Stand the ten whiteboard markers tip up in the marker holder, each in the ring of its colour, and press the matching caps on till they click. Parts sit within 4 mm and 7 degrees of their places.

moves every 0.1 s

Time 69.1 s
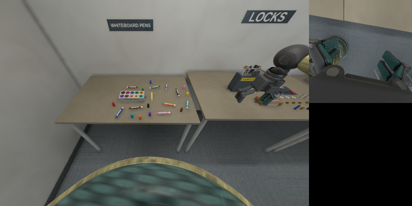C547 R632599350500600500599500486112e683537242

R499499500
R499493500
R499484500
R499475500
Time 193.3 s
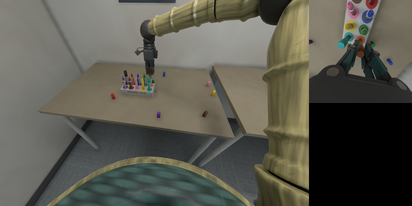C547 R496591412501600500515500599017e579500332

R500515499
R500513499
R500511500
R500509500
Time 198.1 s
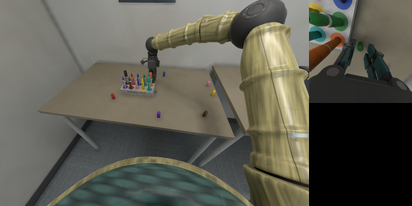C547 R500613429500600501514499599033e576517343

R500520500
R500518501
R500513500
R500508499500500500467
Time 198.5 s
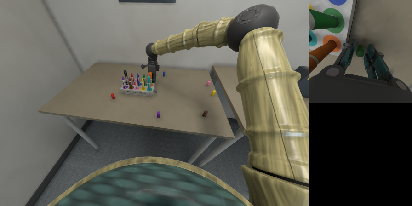C547 R500620429500600501514499599033e575520345

R500504499
hold
hold
R500499500
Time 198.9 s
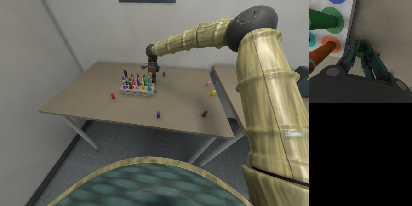C547 R500621429500600501515499599017e575520345

R500491500
R500479500e503492496
R499461499e503485492
R497448498e502480489
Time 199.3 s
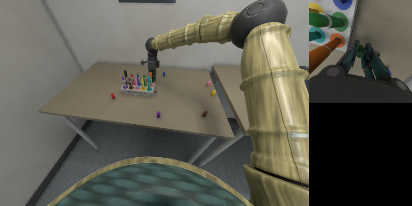C547 R500610428500600501514499599017e576517343

R494440495e499475486
R491439491e496473485
R484446485e493474485
R477458478e490477486
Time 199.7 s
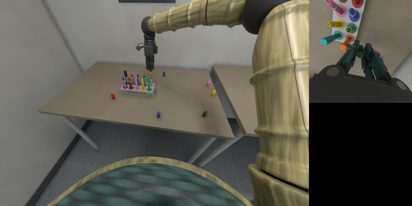C547 R494585423500600501515499599017e575506337

R472477473e488482489
R471495473e489488493
R480508482e492496498
R491514492e497502502
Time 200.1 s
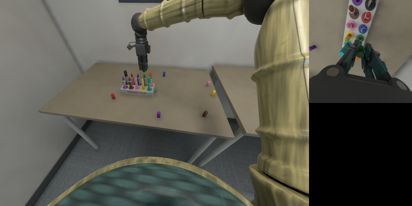C547 R485583414501600501515499599017e571500333

R498510498
hold
hold
hold
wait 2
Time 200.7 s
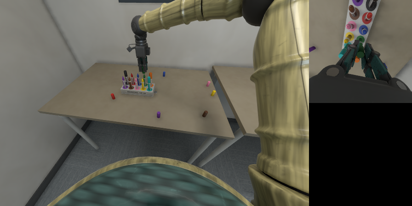C547 R485586414500600501514499599017e570500334

hold
R500506500
R500512500500500499500
R500516500
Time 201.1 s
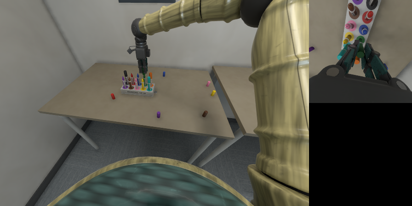C547 R485589414501600501514499599017e570501334

R499516500
R500514500
R501512500
R500511499
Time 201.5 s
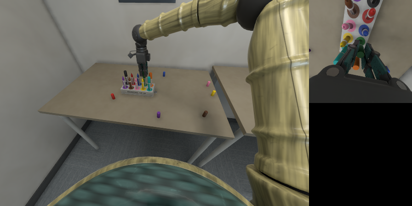C547 R485595414501600501515499599017e569503336

R500509499
R500509500
R500512500
hold
R500511500
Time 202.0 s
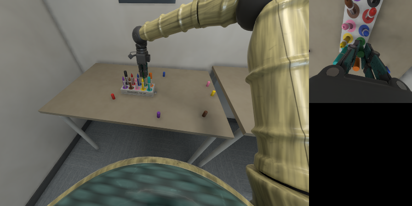C547 R485596414501600501515499599016e569503336

R500505500e502505503
R500498500
R500492500
R500488500
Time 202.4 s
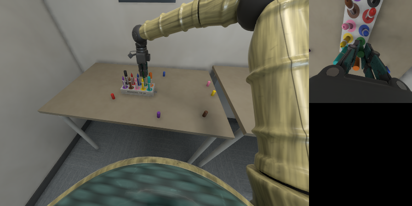C547 R485594414501600501515499599016e570503336

R500491500
R500497500
hold
hold
hold
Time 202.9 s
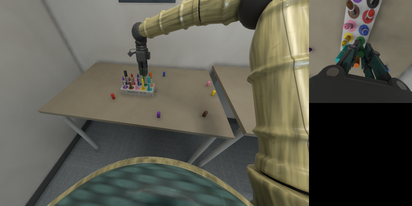C547 R485592414501600501514499599016e570502335

hold
hold
R500505500
R500510500
R500509500
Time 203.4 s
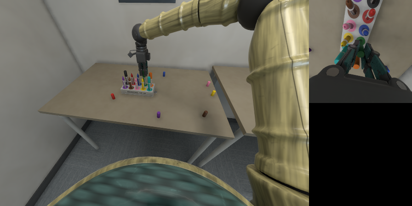C547 R485594414501600501514499599016e570503336

R500505500500500500514
R500502500
hold
hold
